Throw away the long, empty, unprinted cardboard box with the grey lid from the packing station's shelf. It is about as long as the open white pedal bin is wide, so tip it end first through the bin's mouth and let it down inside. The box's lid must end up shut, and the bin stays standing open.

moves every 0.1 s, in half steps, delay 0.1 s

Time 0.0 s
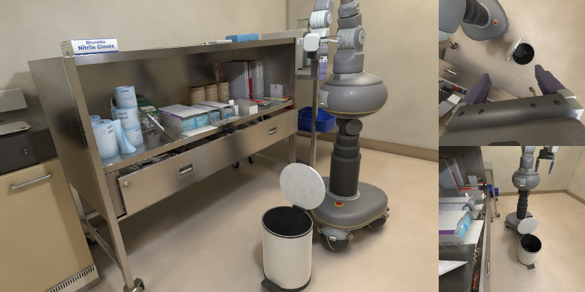C521 R603546553500600500500500400094e638422595

hold
R494504509501502502500
R487508523505508506500
R474518545507514512500
R464524565511522517500
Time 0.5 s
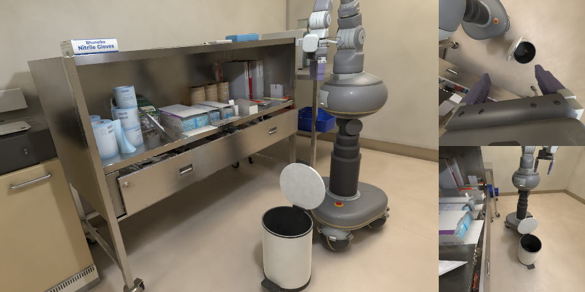C521 R602547555498600501497501400094e638422595

R455530582511526522500
R449534592514530525500
R447536596515532526500
R446534597515532526500
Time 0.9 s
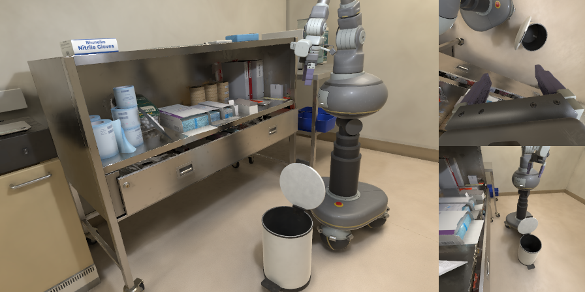C521 R594552569487599509481507402094e637423593

R445534600516532528500
R445534600516532528500
R445536600518532527500
R445534600518532527500
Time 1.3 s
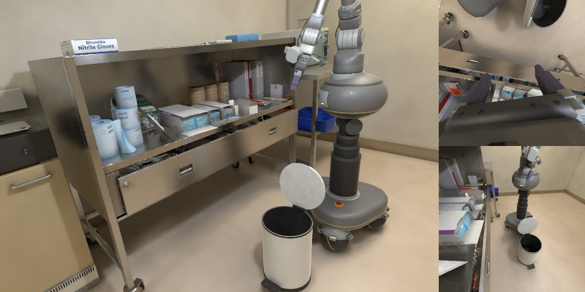C521 R584559586475594522461511408094e635426585

R445534602518532527500
R443532604516532528500
R442532605516532528500
R441532608516530528500
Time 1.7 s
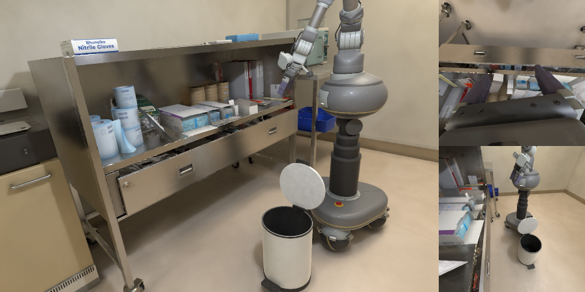C521 R575565604467587536442512419094e632438565

R443534609516530528500
R441536611516530528500
R441536611516530528500
R444536611517530525500
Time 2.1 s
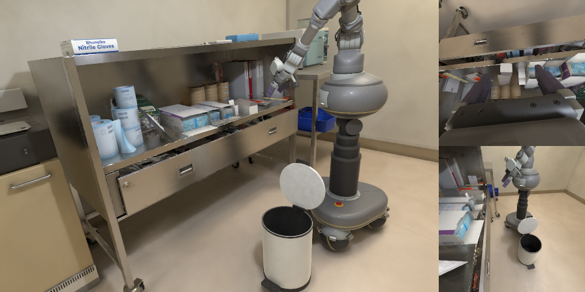C521 R564572622462578550427508432094e623461548

R448534603515526523500
R454530591513524520500
R463526574511518517500
R472520556508514514500
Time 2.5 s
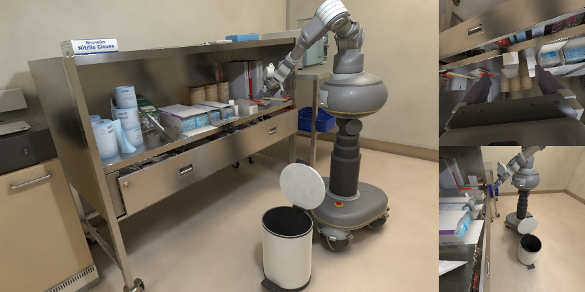C521 R555577640462568562416503445094e611483545

R482512536504508509500
R492506519
R498502507501502502500
R500500503
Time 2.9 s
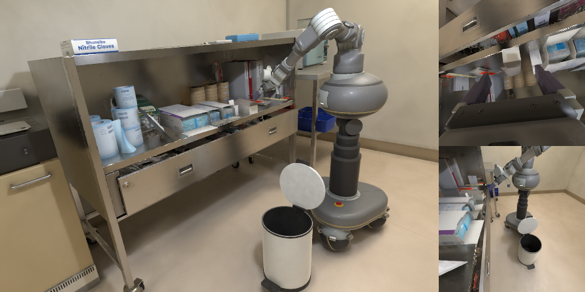C521 R553580646461565566414500450094e606492546

hold
hold
R496508508504500502500
R490522520509500506500e503570485
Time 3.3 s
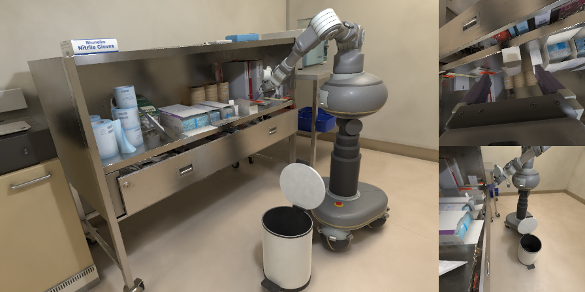C521 R552580646462564566413500450094e606492546

R480544536517500509500
R472562552524500515500
R466574561527502515500
R464576568527502515500
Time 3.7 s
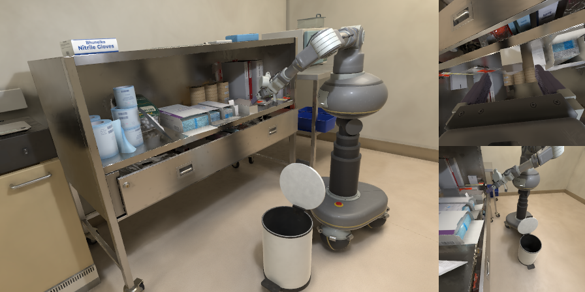C521 R549588653459555573413500450094e606510544

R466570564520500513500
R469558559513500507500
R477542545506498505500
R481528532
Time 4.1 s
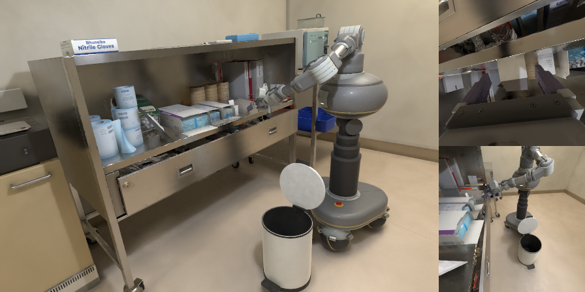C521 R543599664456543579413500451094e607537549

R490518520
R494508509500500500500
hold
hold
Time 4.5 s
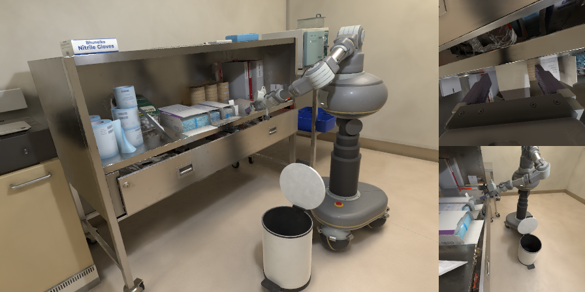C521 R541602667455542579413500451094e606543554

hold
R500500500500500500465
hold
hold
hold
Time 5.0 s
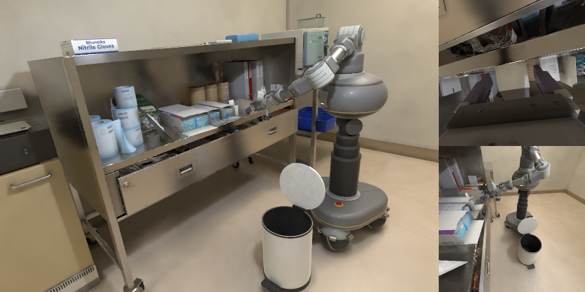C521 R541602667456542579413500451078e605543554

hold
hold
R502496499
R505484494500500500497
R511468482
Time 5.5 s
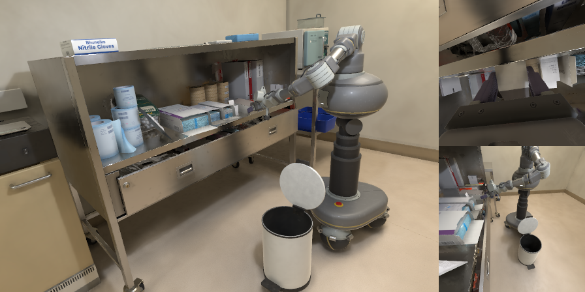C521 R541602667456542579413500451062e605542554

R522454460
R534446436
R547446414
R556450399499500498500
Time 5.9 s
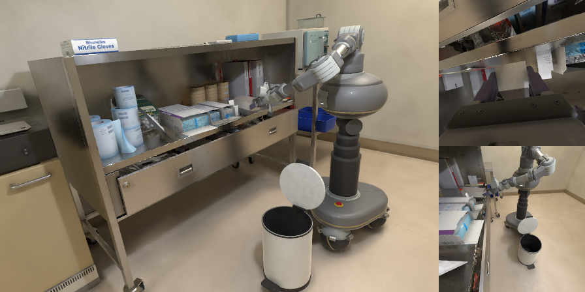C521 R545594659455543579413500451061e609536548

R561456393496500498500
R563462389495500496500
R565470387494502495500
R564478383491502494500
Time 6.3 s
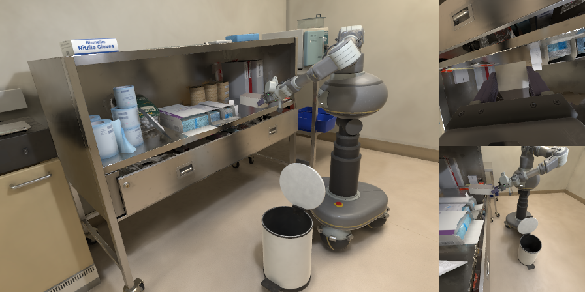C521 R555587640455545577413500450061e623522535

R561490378486500491500
R553502374480498487500e553380484
R539520370473496485500e526378501
R525534368469496483500e503388513
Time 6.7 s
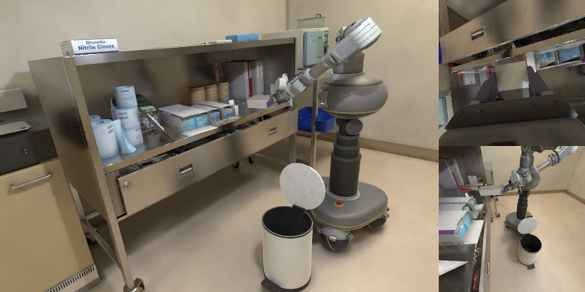C521 R566585619457554573414500449061e636504529

R512550367467494480500e478402524
R502560368463492478500
R494566371462490476500
R490570372461490475500
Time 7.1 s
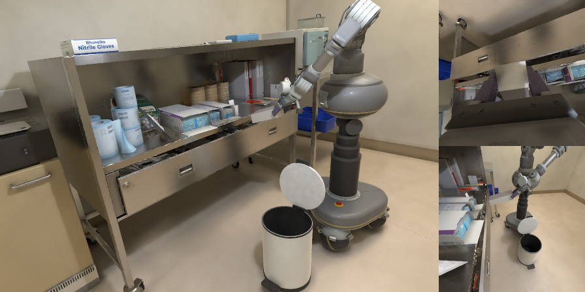C521 R568594596462572559416500446061e635487532

R489574373461488475500
R488578376462488474500
R489580377462486474500
R492582380462484474500
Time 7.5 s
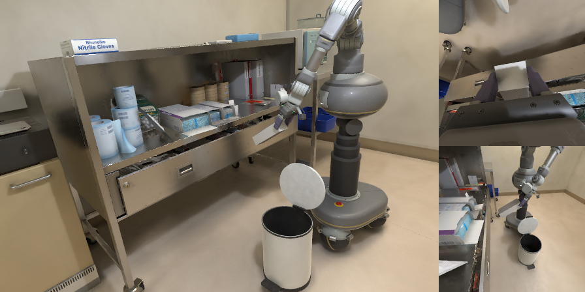C521 R567607575471587539420500440061e622480539

R496586382464480472500
R501588386467478473500
R508592388469476473500
R514594393471474475500
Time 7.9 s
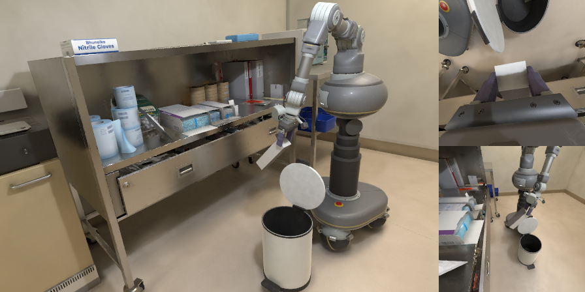C521 R567622555483597519428501431061e606484548

R524596399473470475500
R530600407476468475500
R536604415479466476500e444614552
R537608424481466479500
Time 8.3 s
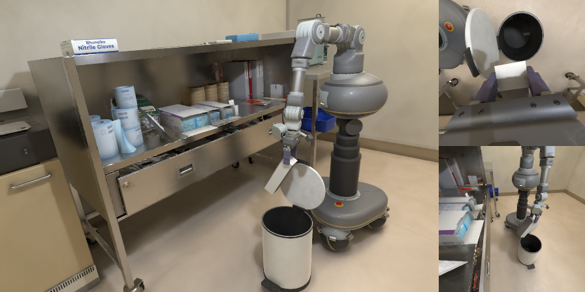C521 R571639537497600503441501419061e594499556

R537614434484468482500
R536618445488472484500
R530624460492478489500
R519624473494484492500
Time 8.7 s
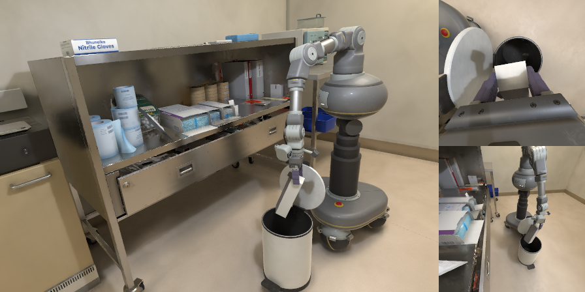C521 R578659526509600496458500409061e590522563

R511616484
R505600494
R502578499
R500558503
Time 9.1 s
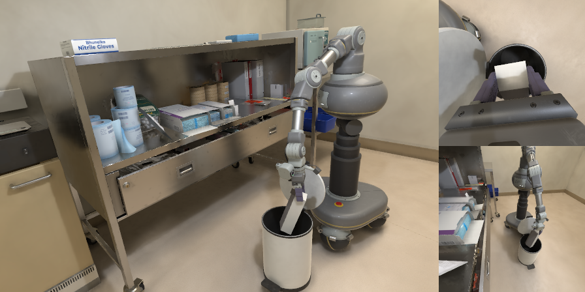C521 R580678523512599495463500407061e597547566

R500534503498500501500e534552512
hold
R498504501
hold
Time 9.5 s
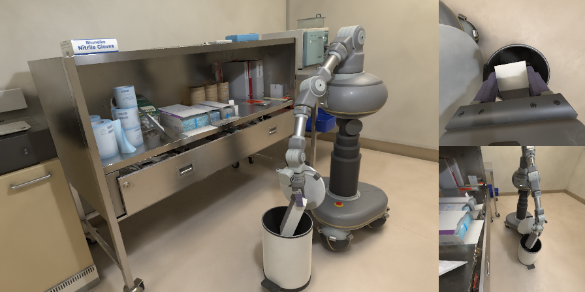C521 R580684523512599495463499407061e603558568

hold
hold
R500506500e498506501
R500518500e498518501
R500534500e500534500
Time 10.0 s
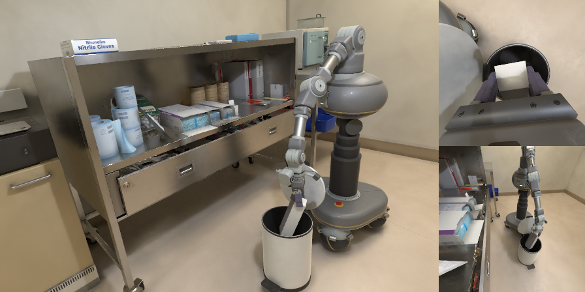C521 R580685523511599495463499407061e603558568

R500548500e503548500
R500558500e510562500
R500562500e514564495
R499560498e511560494
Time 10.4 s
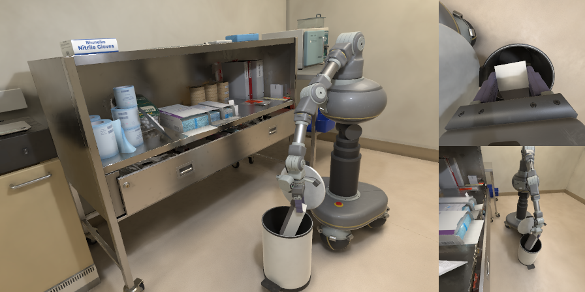C521 R580693524511599495463499407061e604566568

R500560500e505556494
R500556500e499554498
R500558500e499554498
R499556498e498554501
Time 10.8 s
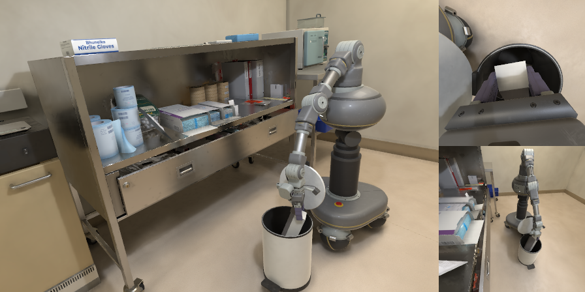C521 R580704524511599495463499407061e605577567

R499556498e500554500
R499556498e498554501
R500558500e500554500
R500556500e498554501
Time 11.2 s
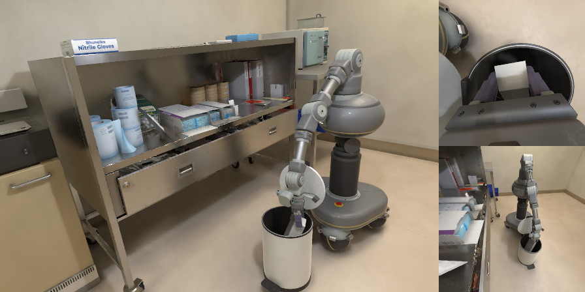C521 R580714523511599494463499407061e606587567

R500556500e497554502
R500550500e490552507
R500542500e480538507
R499528498e486524505
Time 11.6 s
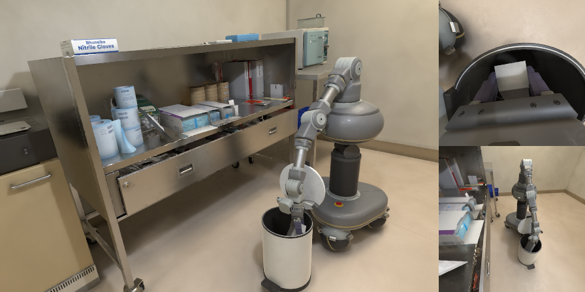C521 R580724524511599495463499407061e605597568

hold
hold
R501500502
hold
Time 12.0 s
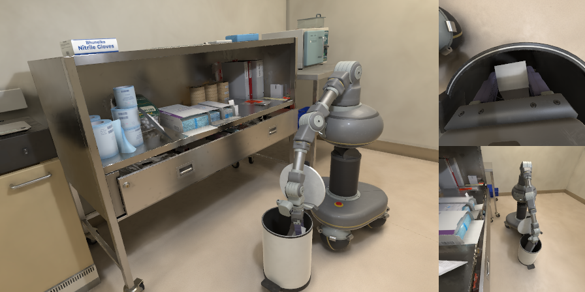C521 R580726523511599495463499407061e603600568

hold
hold
R500500500500500500533
hold
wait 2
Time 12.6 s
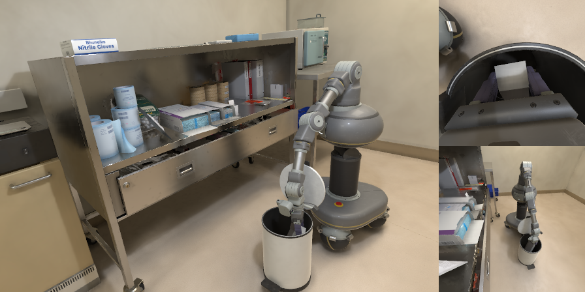C521 R580726523511599495463499407067e603600568

hold
hold
R500496500
R500482500
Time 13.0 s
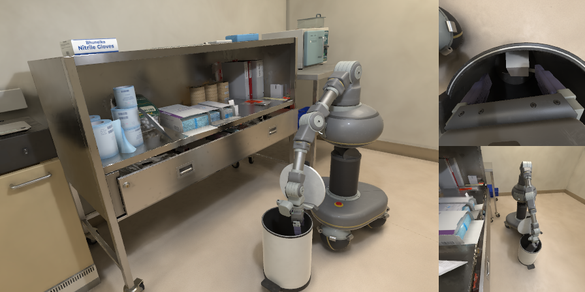C521 R580726523511599495463499407094e603600568

R500460500
R499432498
R500408500
R500386503
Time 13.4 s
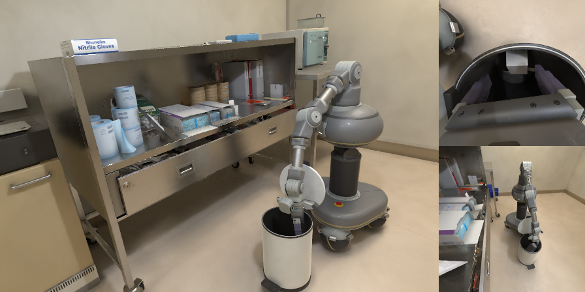C521 R580720523511599494463499407094e598591567

R500374503
R500370503
R501374502
R501386502
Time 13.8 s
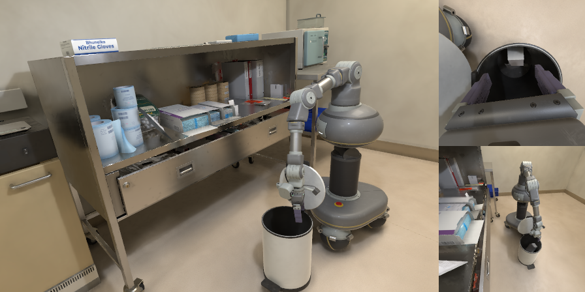C521 R580700523511599494463498407094e590567563

R501404502
R502426499
R502446499
R502470499e494476509
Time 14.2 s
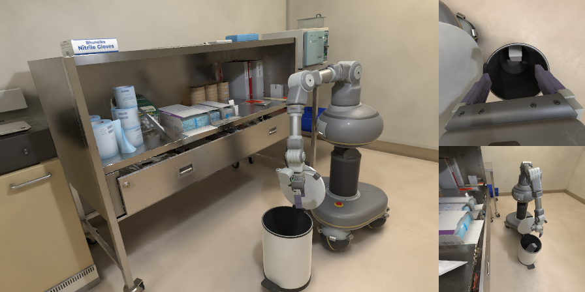C521 R580682524511599494463499407094e588549563

R500486500
hold
hold
hold
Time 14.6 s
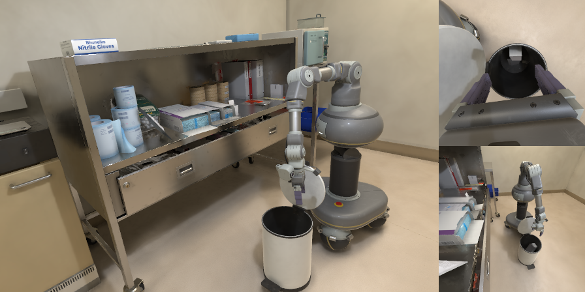C521 R580678524511599495463499407094e587545564

hold
hold
hold
hold
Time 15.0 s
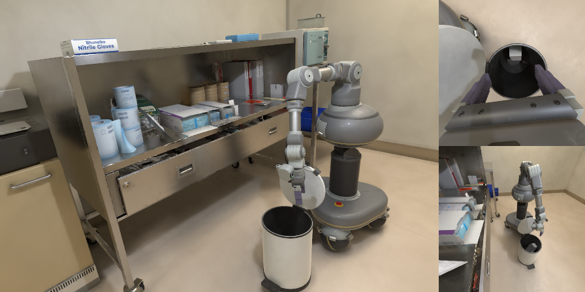C521 R580678524511599495463499407094e587545564

hold
hold
hold
hold
